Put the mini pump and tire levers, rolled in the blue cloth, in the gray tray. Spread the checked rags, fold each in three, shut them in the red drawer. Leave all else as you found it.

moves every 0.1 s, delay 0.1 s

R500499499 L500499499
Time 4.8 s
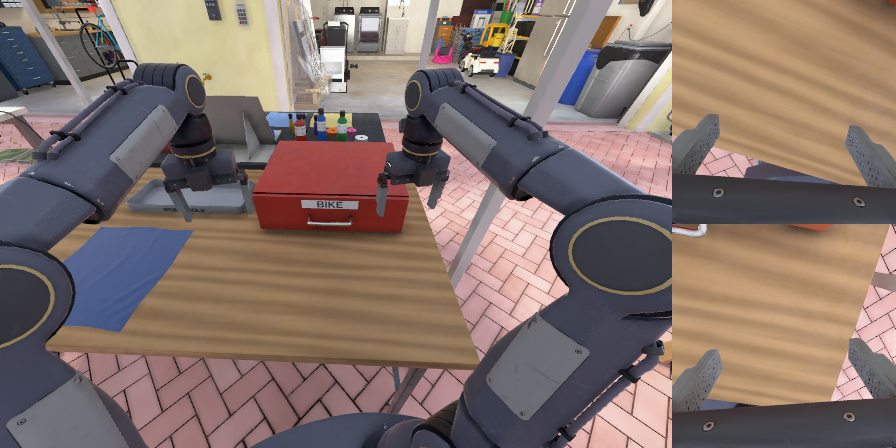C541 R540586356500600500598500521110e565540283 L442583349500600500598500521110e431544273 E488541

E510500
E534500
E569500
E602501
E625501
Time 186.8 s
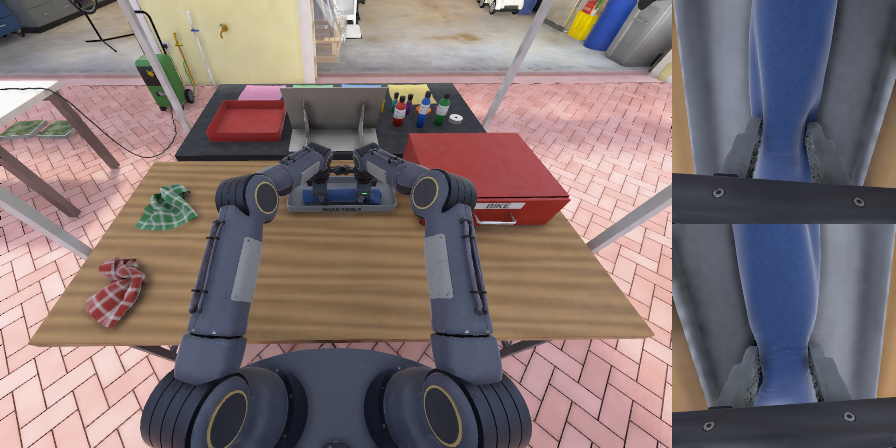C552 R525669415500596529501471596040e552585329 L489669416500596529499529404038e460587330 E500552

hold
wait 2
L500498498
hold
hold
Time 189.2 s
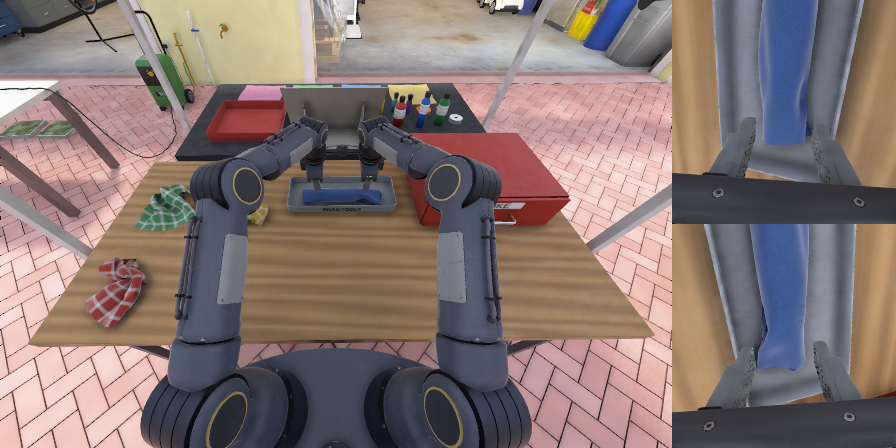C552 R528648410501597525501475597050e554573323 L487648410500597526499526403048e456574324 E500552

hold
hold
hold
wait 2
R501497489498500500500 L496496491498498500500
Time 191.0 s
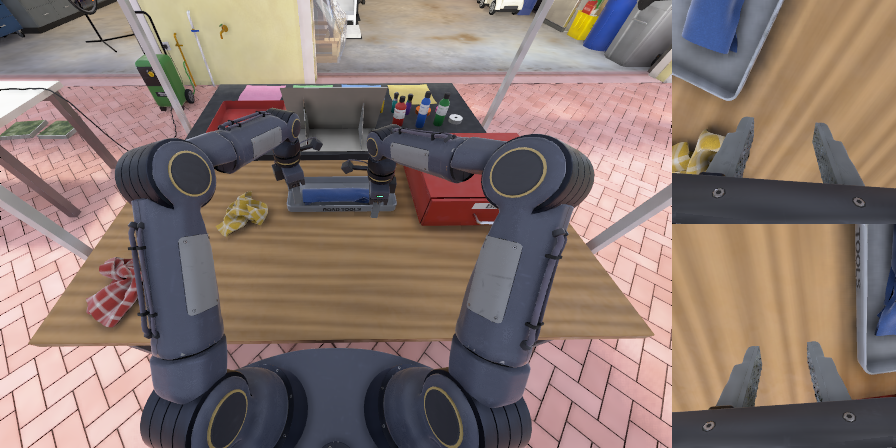C552 R531642370500600501509499600039e565553305 L469638383500600500543500410051e444557312 E500552

R506499470500512500500 L485494483500485500500
R506500471499512500500 L484494484500485500500
R506499471499511500496 L484495484500484500500
R506499472500511500500 L484496486500484500500
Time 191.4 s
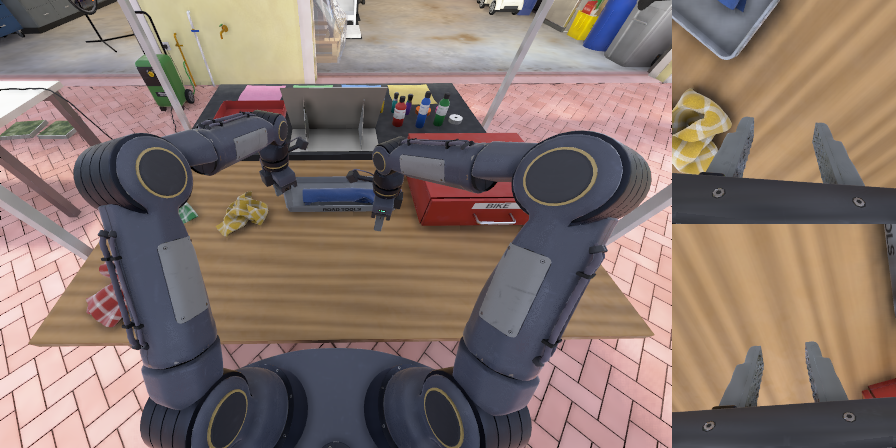C552 R533642358500600501526499597036e567546297 L463636377500600500562500422051e440551306 E500552

R506499473500512500500 L485496487500484500500
R507500475500512500500 L485497488500484500500
R507500477500511500500 L485497490500485500500
R505499482500509500500 L489498493500488500500
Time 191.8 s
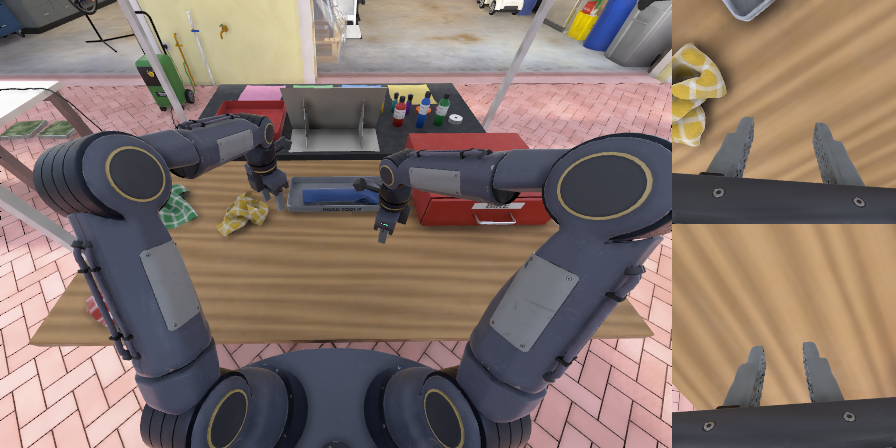C552 R536642347500600500542499591032e570542289 L456634372500600500579500438051e437548301 E500552

R504499487500507500497 L491499496500491500500
R502499493500503500497 L496500497
R501499498500501500497
hold
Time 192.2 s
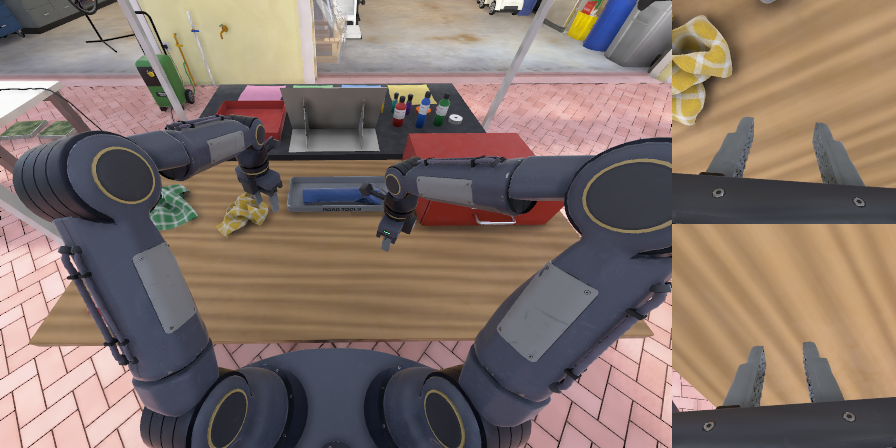C552 R537642342500600501551499586031e571540285 L453634370500600500586500449051e436547299 E500552

R500500499
hold
L500499499
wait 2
B500504500
B500515500
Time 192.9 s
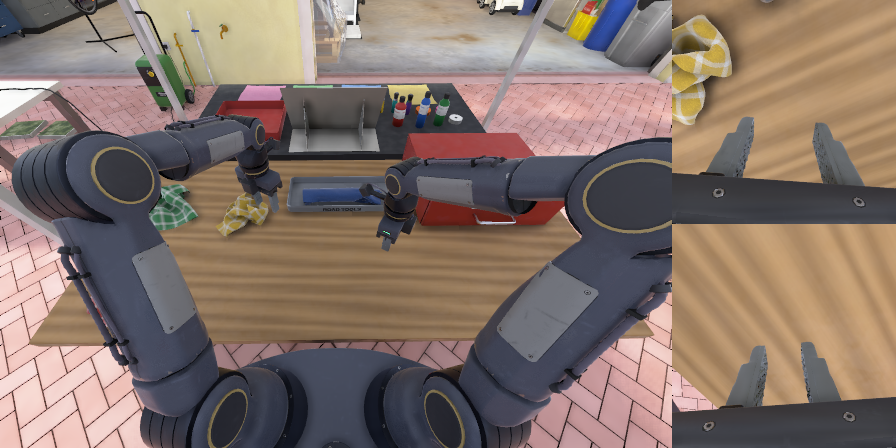C552 R537642342500600501551499586029e571540285 L453634370500600500586500449051e436547299 E500552

B499531499
B498546499
B498555499
B498557500
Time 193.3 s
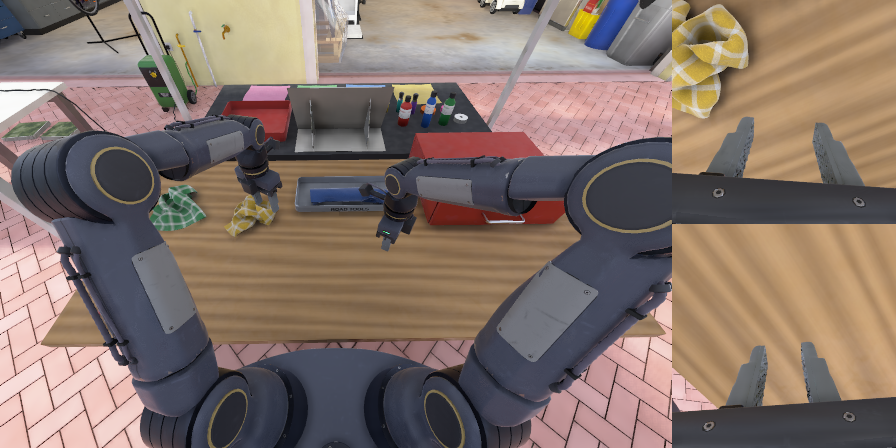C552 R537642342500600501551500586029e567540284 L452634370500600500586500449051e432547298 E500552

B499552500
B499542499
B499527499
hold
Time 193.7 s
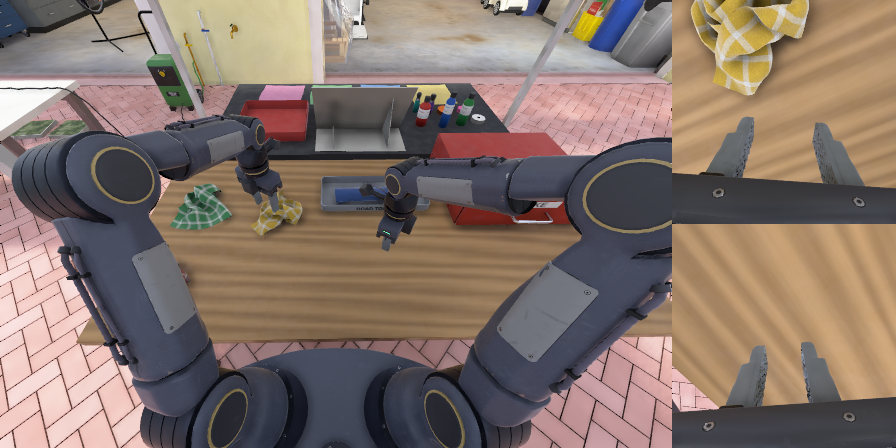C552 R538641342501600501551499586029e572540285 L453634370500600500586500449051e437547299 E500552

hold
hold
hold
hold
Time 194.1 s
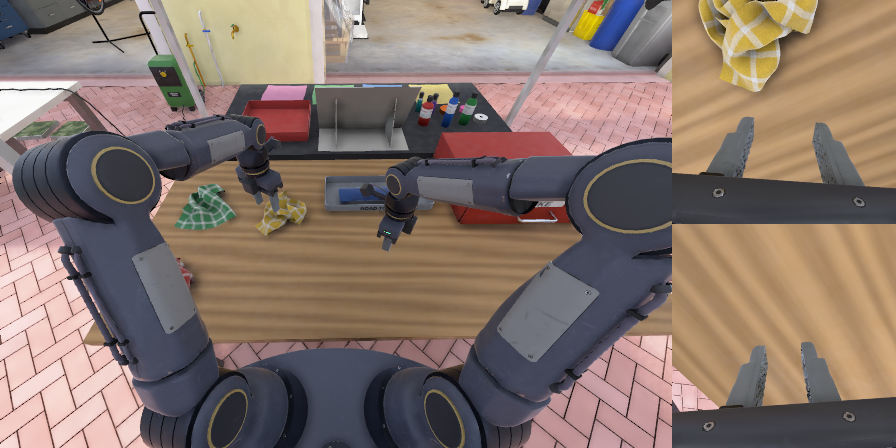C552 R537642342500600501551499586029e570540285 L453634370500600500586500449051e436547299 E500552

hold
hold
L494502503500496500495
L486505508500492500492
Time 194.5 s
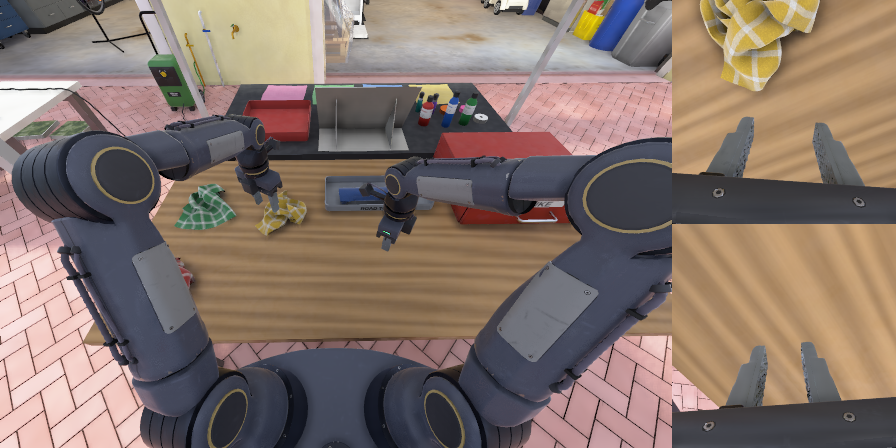C552 R537642342500600501551499586029e571540285 L453634370500600500586500449051e436547299 E500552

L479511513500488500500
L476515516500485500500
L476520515500484500500
L479524514501483500492
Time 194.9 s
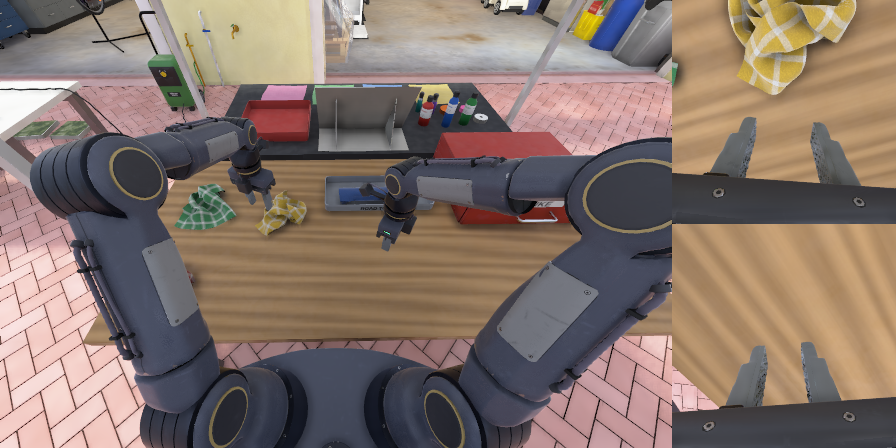C552 R537642342500600501551499586029e571540285 L445638375500600499593500463043e435550303 E500552

L482528512501483500500
L485531511501484500492
L488534508500487500500
L491535507500491500495
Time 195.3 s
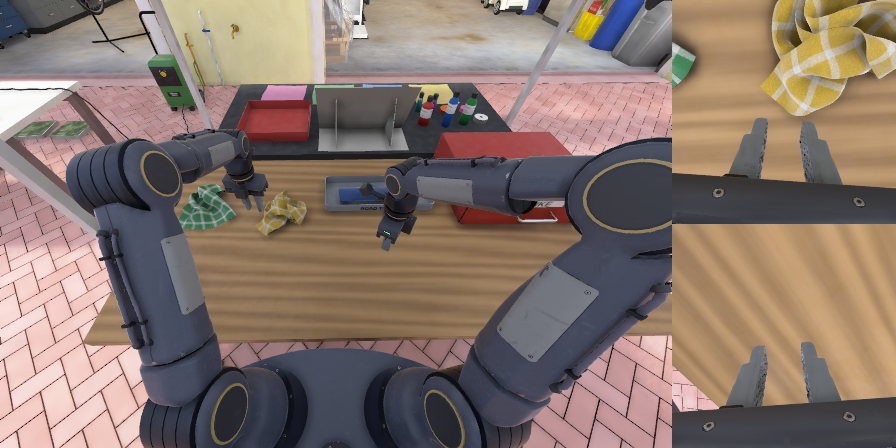C552 R537642342500600501551499586029e571540285 L437650381500600500599500486027e435556310 E500552

L495531504
L497525502
L499513500
hold
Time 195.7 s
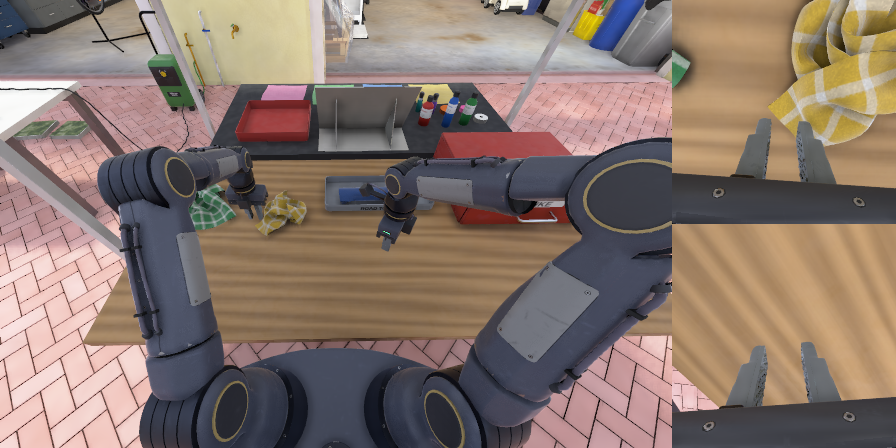C552 R537642342500600501551499586029e571540284 L435663383500600500600500494022e434563316 E500552

hold
hold
hold
L501502500
L501506500
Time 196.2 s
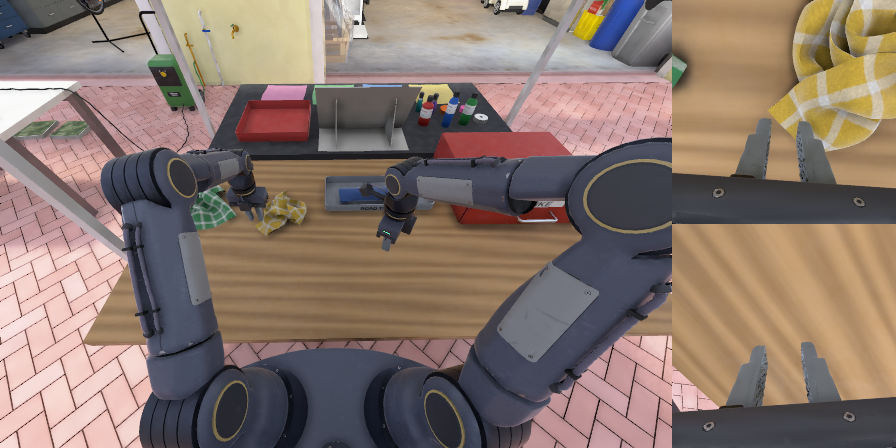C552 R537642342500600501551499586029e571540284 L435664383500600500600500494022e434564316 E500552

L501510499
L500512499500499501500
L501514499
L501514500
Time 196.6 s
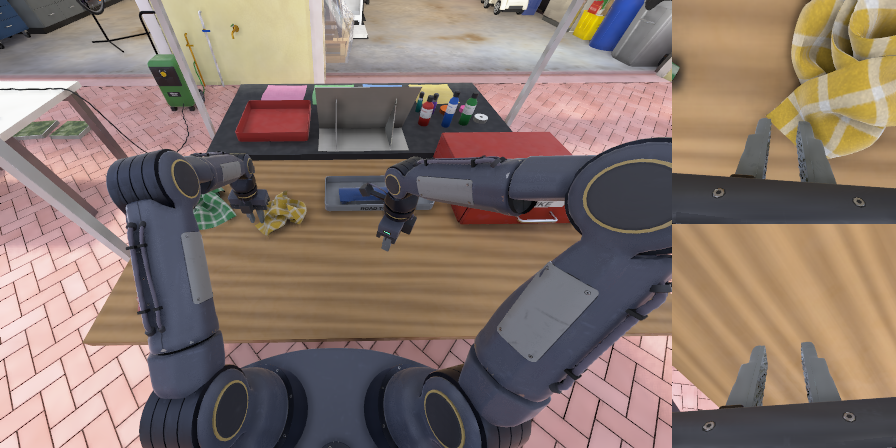C552 R537642342500600501551499586029e571540284 L435668383500600500600500494022e435566318 E500552

L500511499
L500507499
L501503499
hold
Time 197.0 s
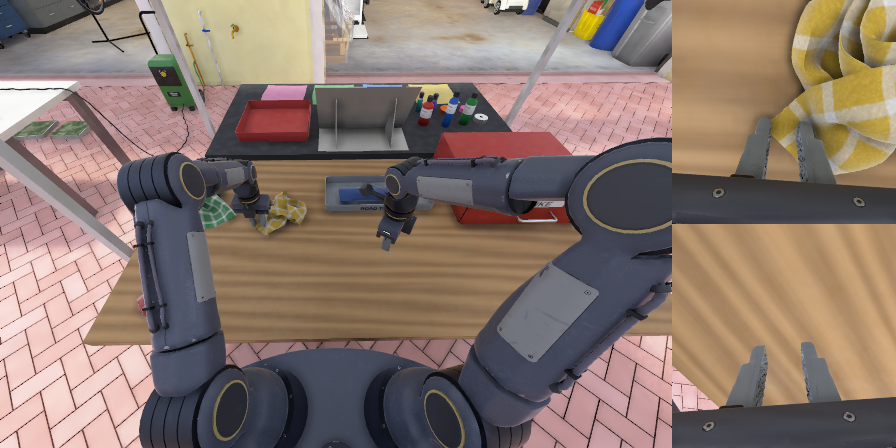C552 R537642342500600501551499586029e571540284 L435673383499600500600501494022e435568319 E500552

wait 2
L500500499
L500501499
L500502499
L500503499
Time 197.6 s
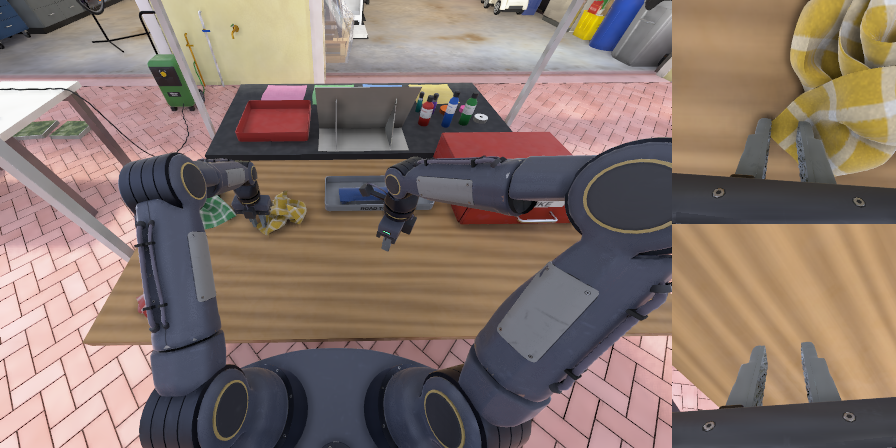C552 R537642342500600501551499586029e571540284 L435673383499600500600501494022e435568320 E500552

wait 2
L499503499500500500492
hold
L498503499500500500490
L498502499
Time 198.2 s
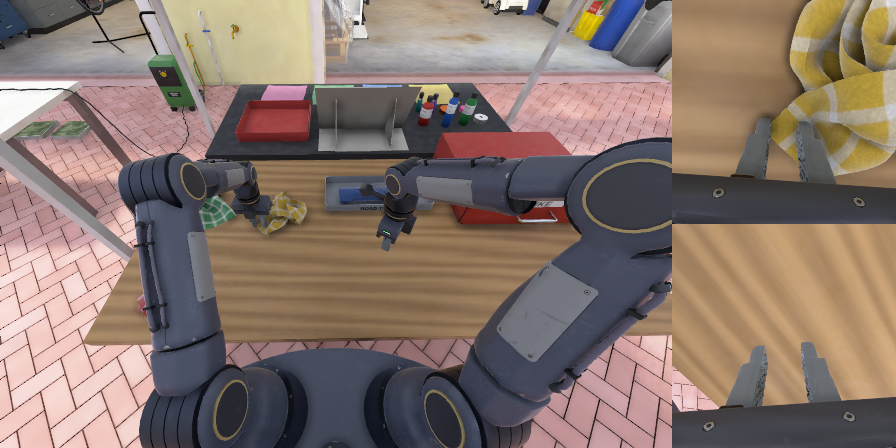C552 R537642342500600501551499586029e571540285 L435674383500600500600500494022e435569320 E500552

L497502499500500501492
hold
L498502498500500500495
L497503498500500500500
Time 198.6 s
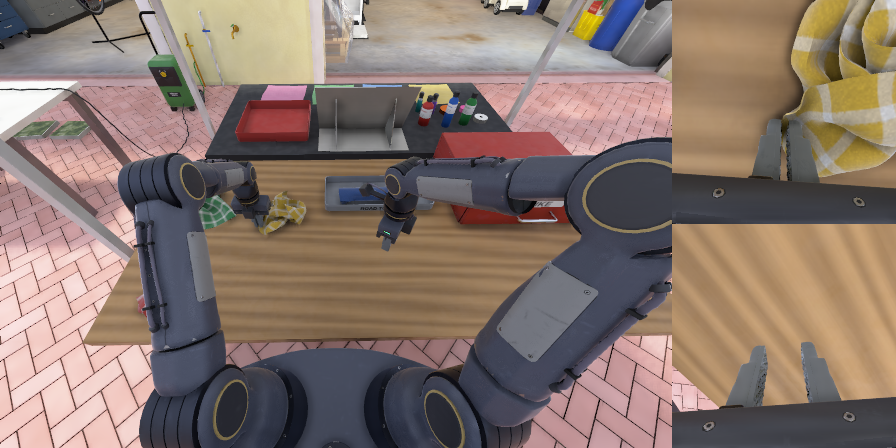C552 R537642342500600501551499586029e571540285 L435674384500600500600500494005e434569320 E500552

hold
L498502498
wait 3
L499503498
hold
hold
L500494499
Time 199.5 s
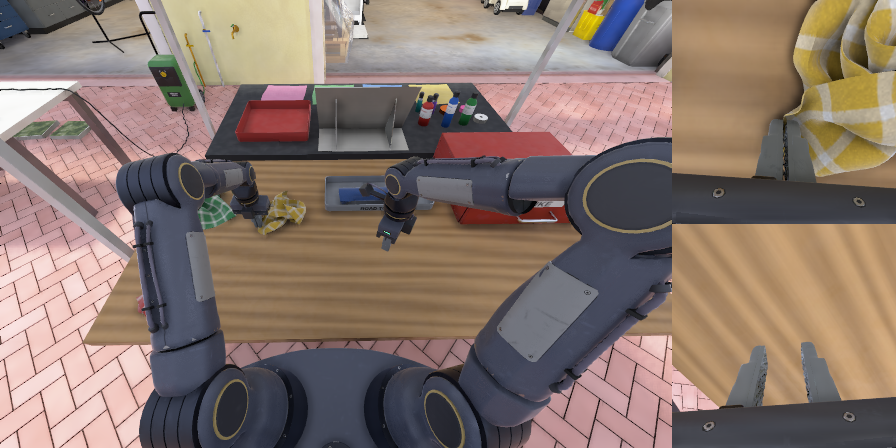C552 R537642342500600501551499586029e571540285 L434674383500600501600500494002e434568320 E500552

L502483499
L505469499
L507461499
L509458499
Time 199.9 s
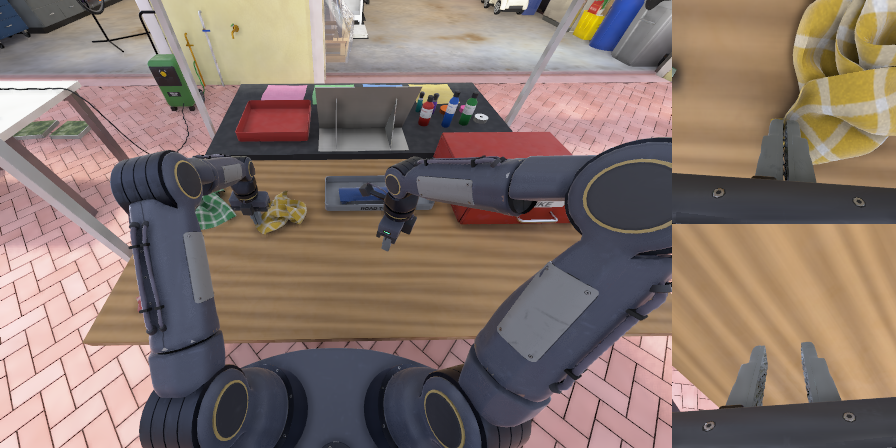C552 R537642342500600501551499586029e571540284 L435669383500600500600500494002e435565317 E500552

R500500499500499500503 L509458499499501500500
R502500499500496500500 L510456499
R505500499500493500505 L509457499
R509501498500492500500 L510456498
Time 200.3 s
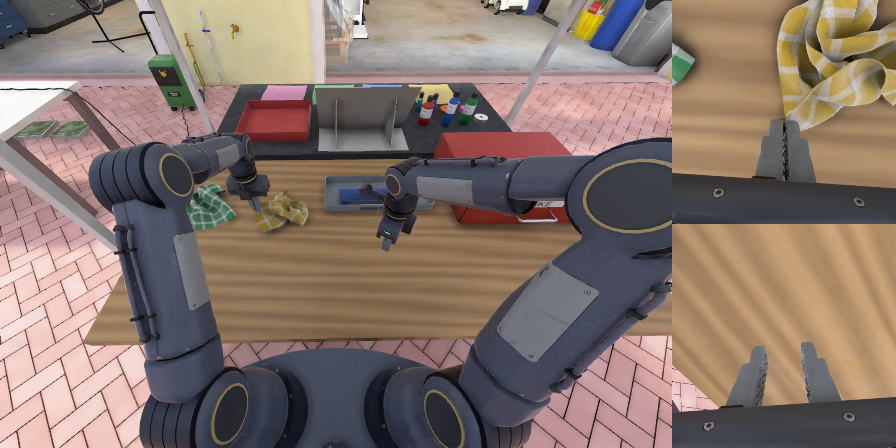C552 R538642342500600500549499587029e571540285 L439650383500600500600500493002e436558312 E500552

R512502498500492500506 L510456496
R515502498500491500500 L512454495
R516502498500490500500 L512454495
R517502498500491500500 L512458494
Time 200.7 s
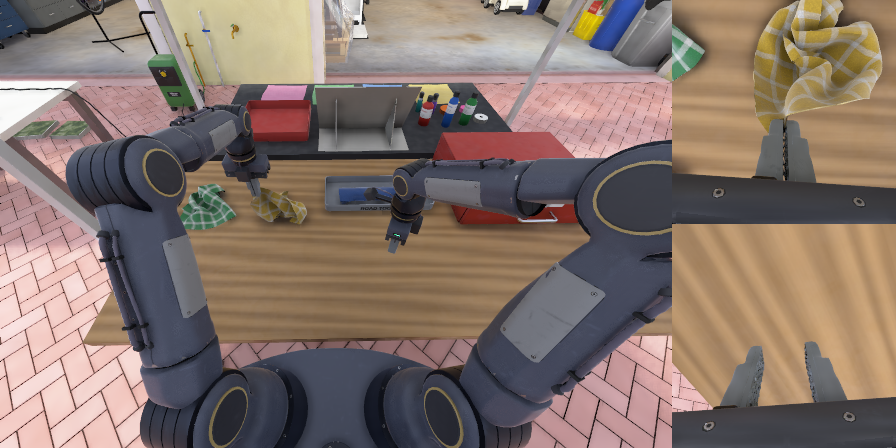C552 R541642341500600500539500592035e573540283 L442634382500600500600500493002e438552306 E500552

R517502498500491500504 L513459494
R517502497500491500500 L514461493
R515502497500491500500 L515464492
R511501498500492500500 L516469491
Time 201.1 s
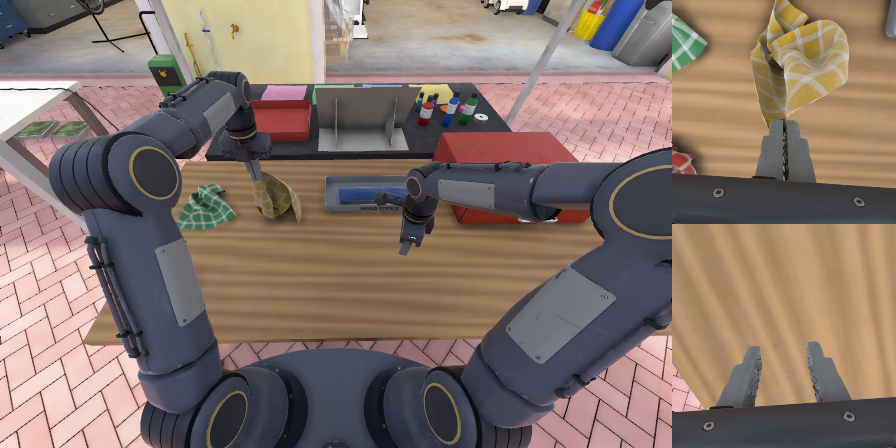C552 R548643341500600500527500596039e576540282 L447617380500600500600500493002e440549302 E500552

R509500499500493500500 L518471490
R507499500500494500500 L520474487
R507499500500495500500 L522475484
R506499499500495500500 L525477480
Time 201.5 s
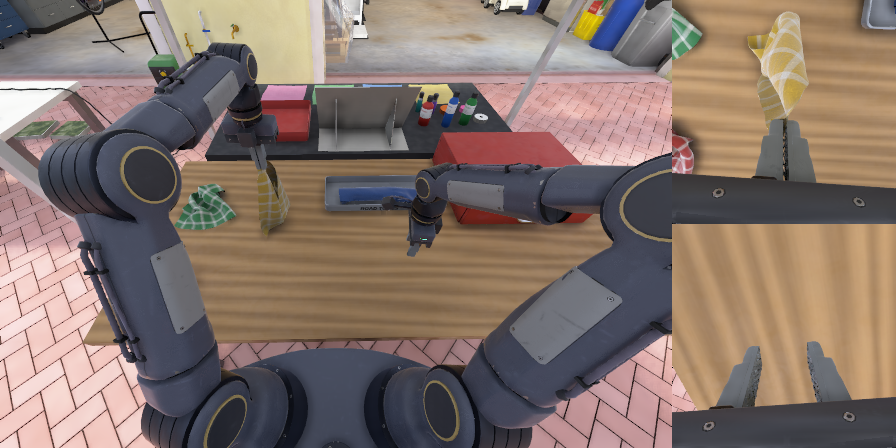C552 R553644340500600500515500599039e578541281 L455603376500600500600500494002e443546299 E500552

R506500499500495500500 L528477476
R505500499500496500500 L529480473
R504499499500496500500 L531481471
R503499499500495500500 L532483470
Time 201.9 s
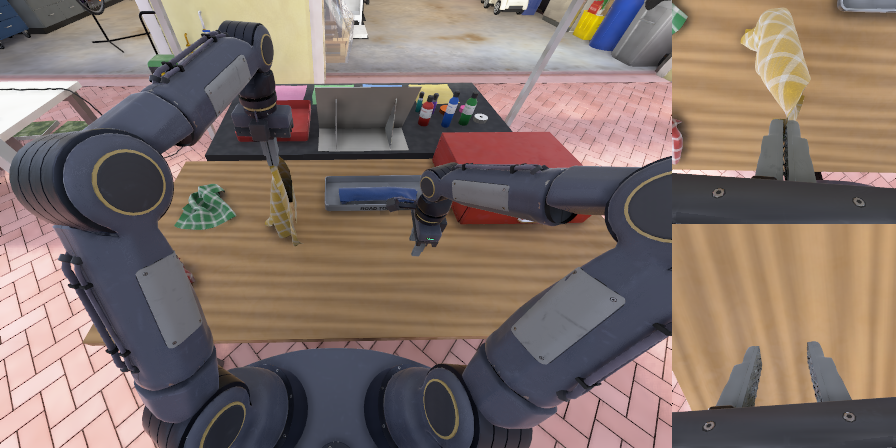C552 R556644340500600500508500600039e579541280 L466594367500600500600500493002e445541292 E500552

R503499499501495500500 L533485469
R502500499501496500500 L527489474
L519493482
R500499500500499500500 L510497490
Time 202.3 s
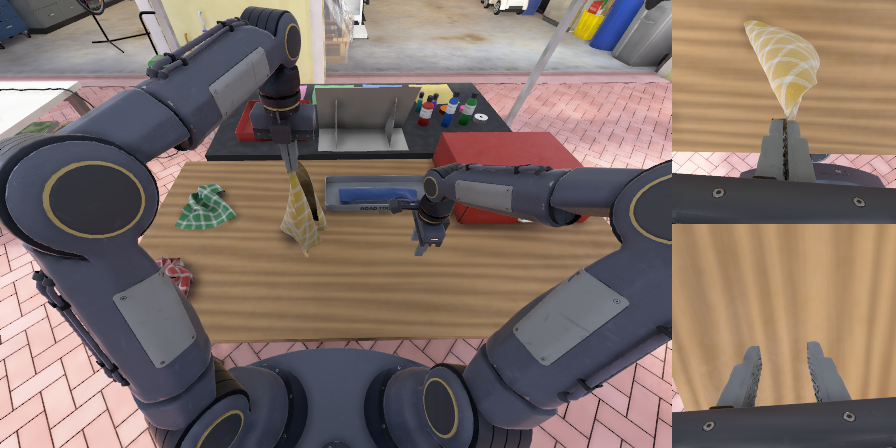C552 R557644340500600500502500600039e579541280 L479588356499600500600501493002e446538285 E500552

hold
R499499499
L499499499
hold
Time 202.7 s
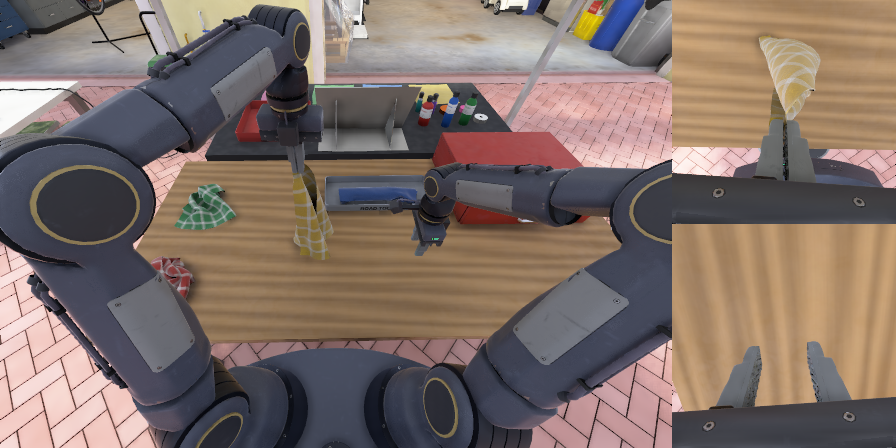C552 R557644341500600500501500600039e579541280 L482587353500600499600500493002e447537284 E500552

hold
hold
hold
hold
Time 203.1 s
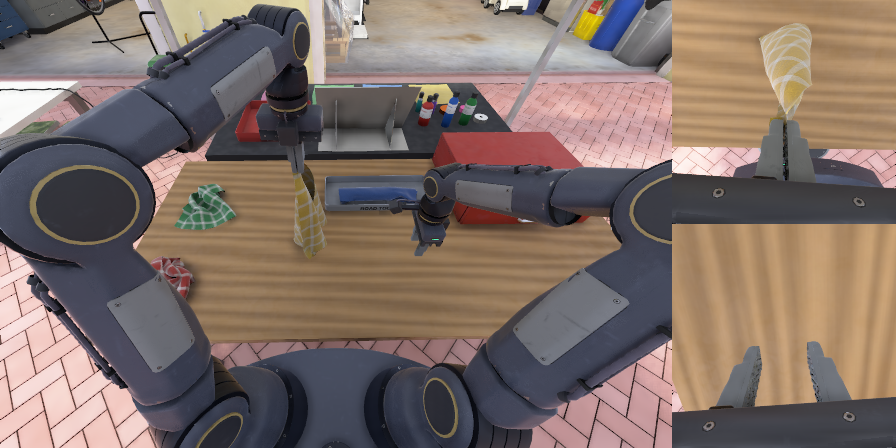C552 R557644341500600500501500600039e579541280 L482587353500600499600500493002e447537284 E500552

hold
hold
hold
hold
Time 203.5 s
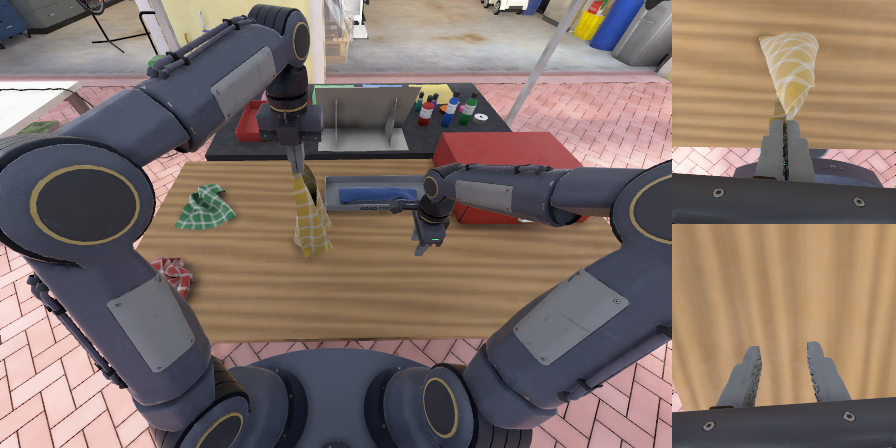C552 R557644341500600500501500600039e579541280 L482587353500600499600500493002e447537284 E500552

hold
hold
hold
hold
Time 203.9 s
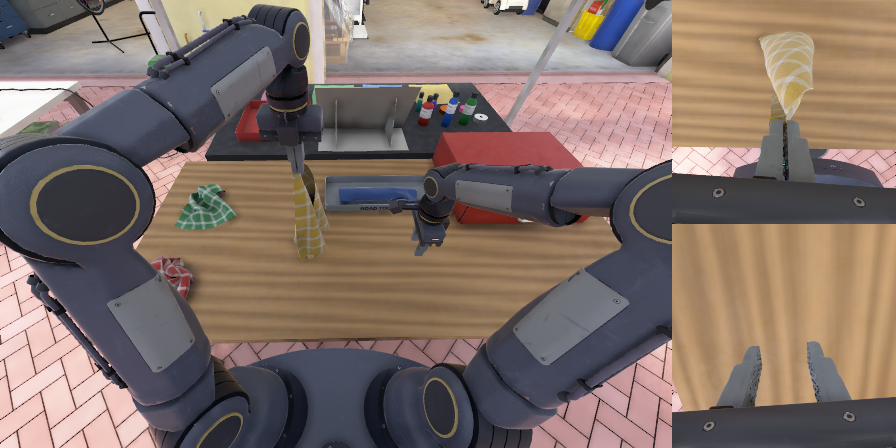C552 R557644341500600500501500600039e579541280 L482587353500600499600500493002e447537284 E500552

hold
hold
hold
hold
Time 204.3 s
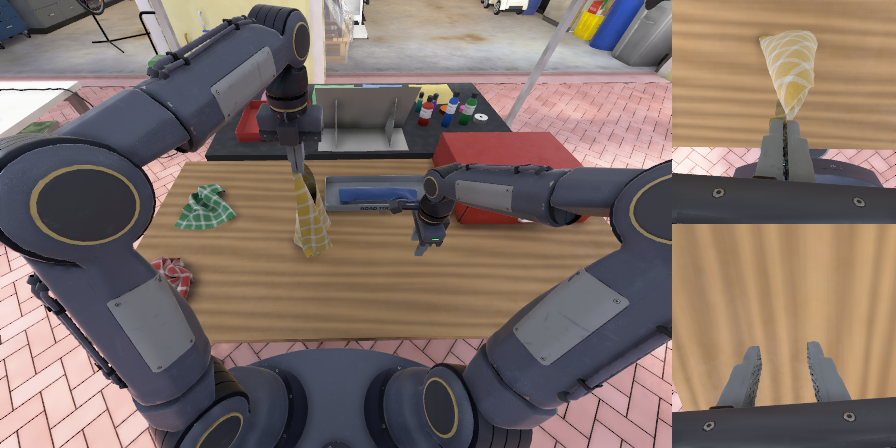C552 R557644341500600500501500600039e579541280 L482587353500600499600500493002e447537284 E500552

hold
hold
hold
hold
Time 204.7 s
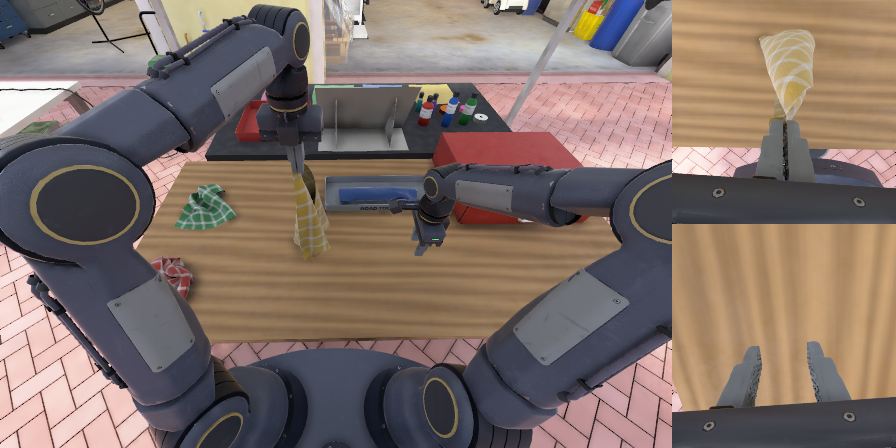C552 R557644341500600500501500600039e579541280 L482587353500600499600500493002e447537284 E500552

hold
hold
hold
hold
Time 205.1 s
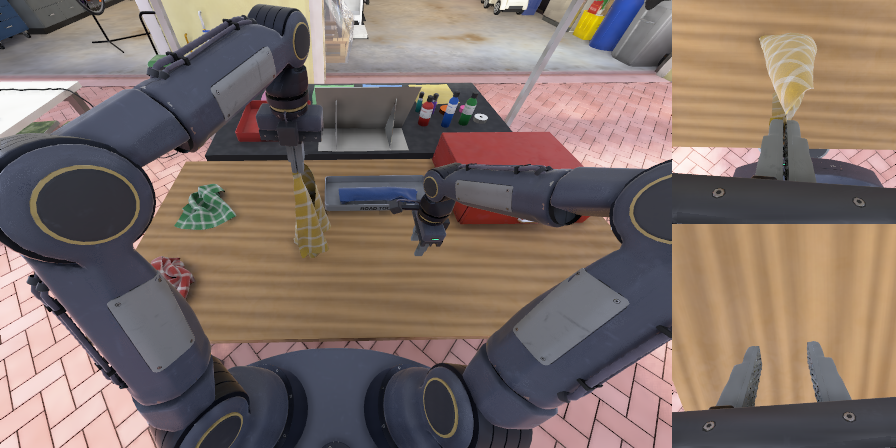C552 R557644341500600500501500600039e579541280 L482587353500600499600500493002e447537284 E500552

hold
hold
hold
hold
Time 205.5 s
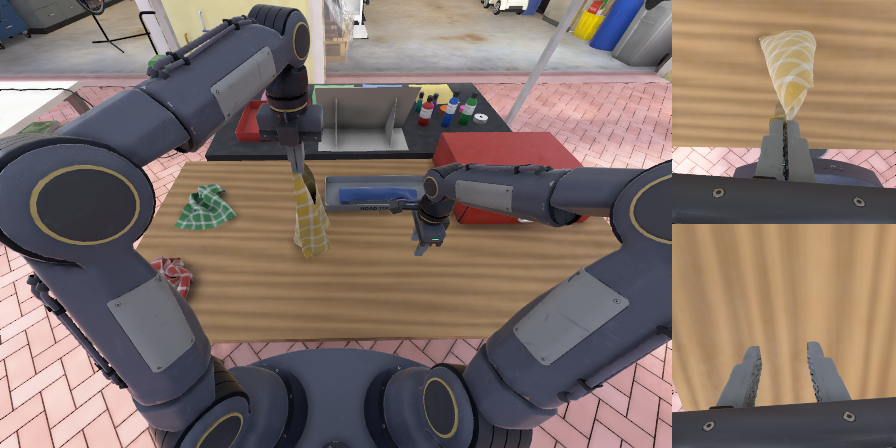C552 R557644341500600500501500600039e579541280 L482587353500600499600500493002e447537284 E500552

hold
hold
hold
hold
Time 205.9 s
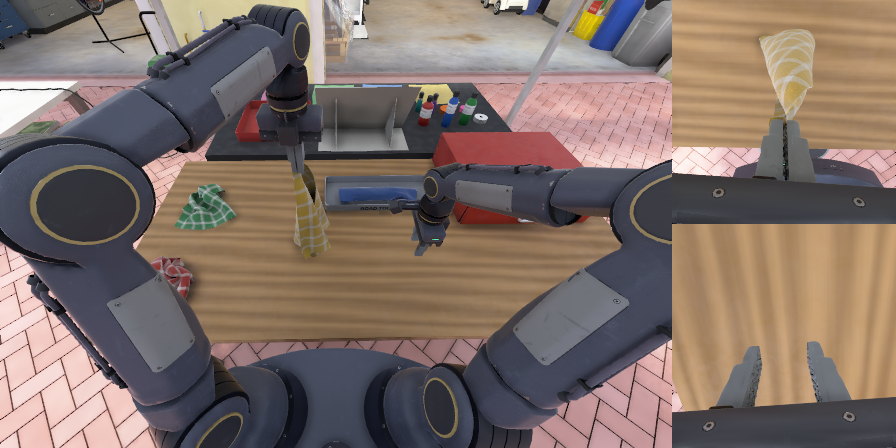C552 R557644341500600500501500600039e579541280 L482587353500600499600500493002e447537284 E500552

hold
hold
hold
hold
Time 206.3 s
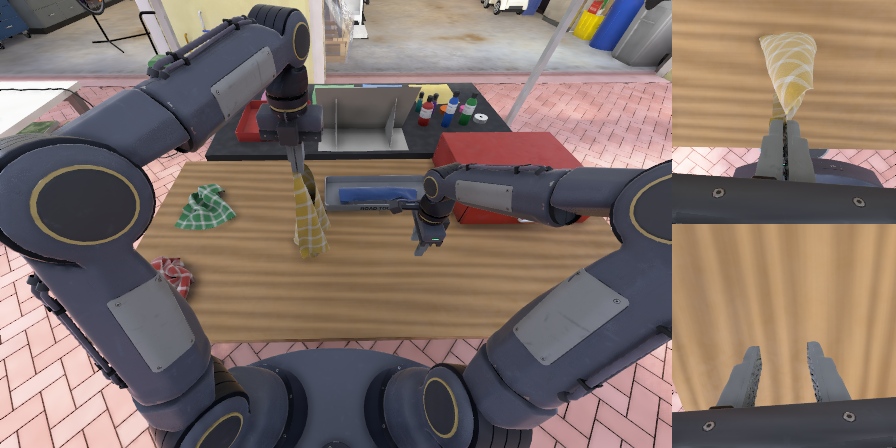C552 R557644341500600500501500600039e579541280 L482587353500600499600500493002e447537284 E500552

hold
hold
hold
hold
hold
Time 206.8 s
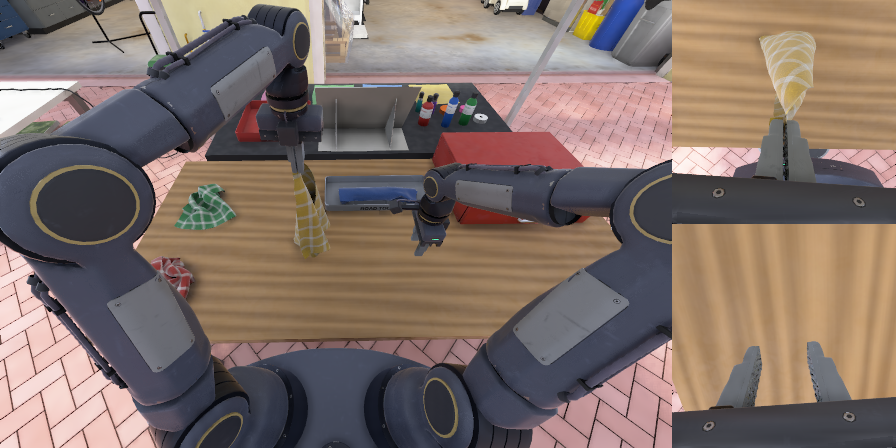C552 R557644341500600500501500600039e579541280 L482587353500600499600500493002e447537284 E500552

hold
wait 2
L500504503
L501510508
L502516513
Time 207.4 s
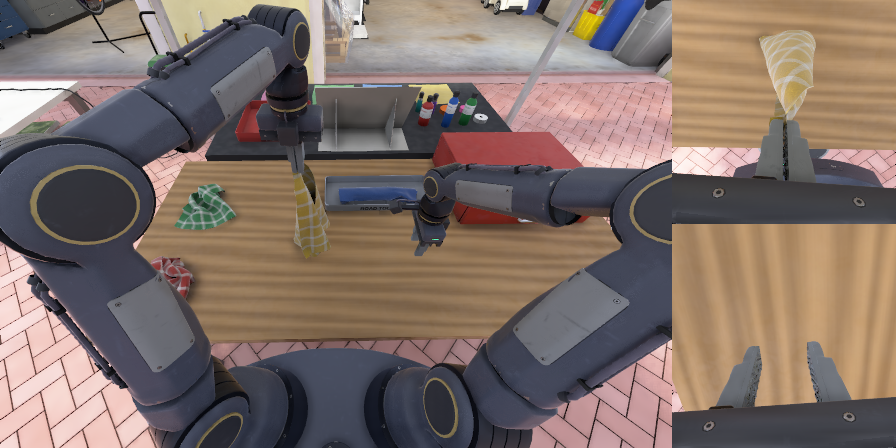C552 R557644341500600500501500600039e579541280 L482588354500600499600500493002e447537284 E500552

L502519516501499500500
L503521517
R498500498500500500497 L503522518
R496500496 L502521518
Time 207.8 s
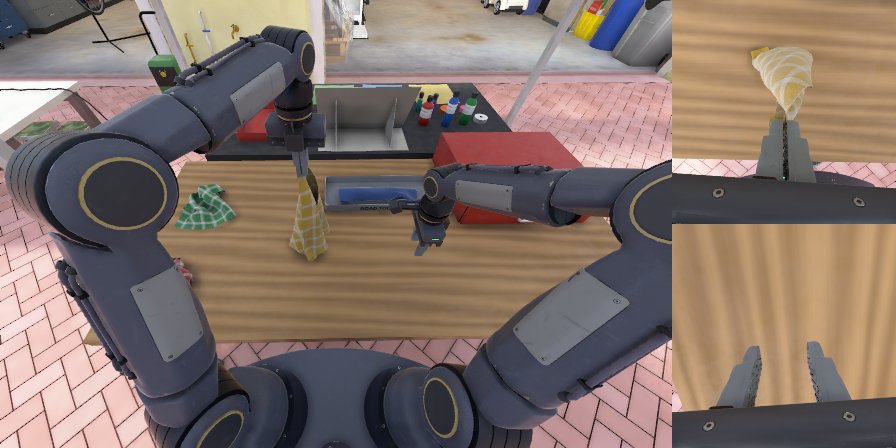C552 R557644341500600500501500600039e579541280 L483594359500600500600500494002e449539289 E500552

R493499494 L502521517
R490499492500500499500 L502521517
R487499491500500499496 L502522517
R485499490 L502522517
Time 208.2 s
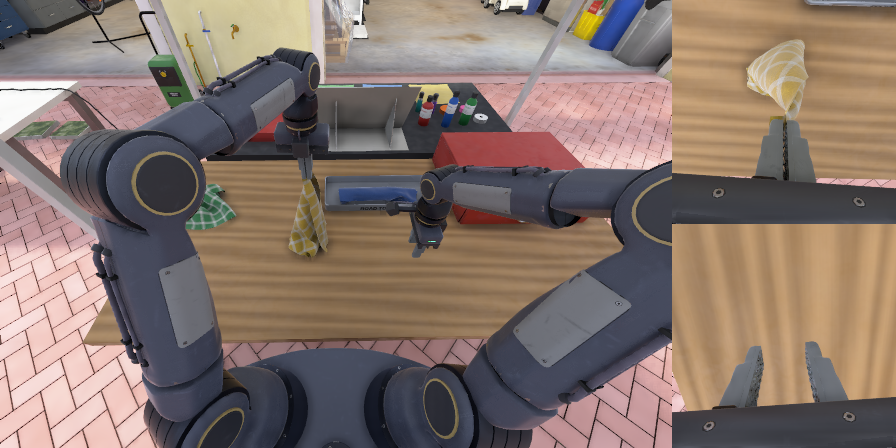C552 R554644339500600500501500600036e579540279 L484605368500600500600500494002e452543296 E500552

R484499490 L502522516
R483500489 L502522516
R482500489500499500497 L502522515
R481500489 L501523515
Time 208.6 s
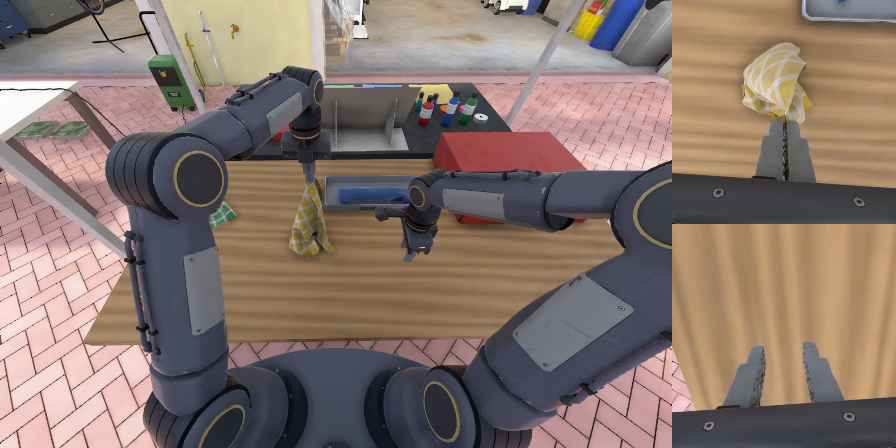C552 R548644335501600500501500600032e577540278 L485614375500600500600500494002e455548303 E500552

R480500490 L501524514500499499500
R479500491 L502524513
R478501491 L501524513501498500500
R475502490 L501525513501498500500
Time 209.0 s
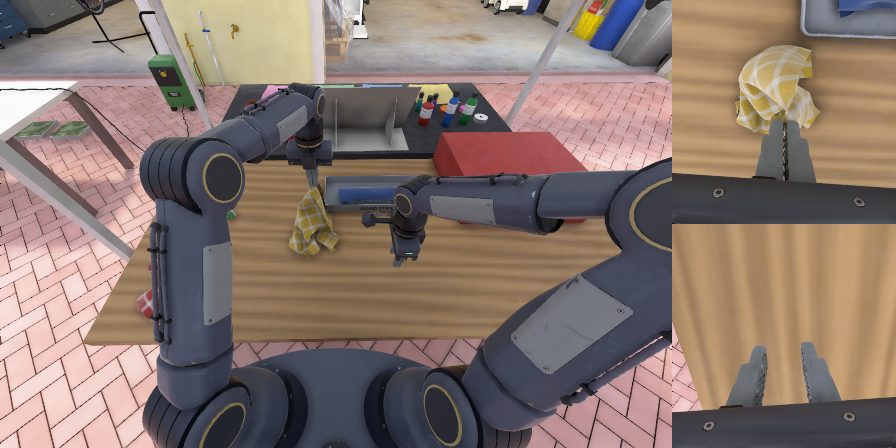C552 R540644331501600500500500600029e575539279 L486624381500600499600500495002e457554309 E500552

R473503490500500500496 L501525512500498500500
R471503490 L501525511500498500500
R472503491 L500524510
R476503492 L500520508501499500500
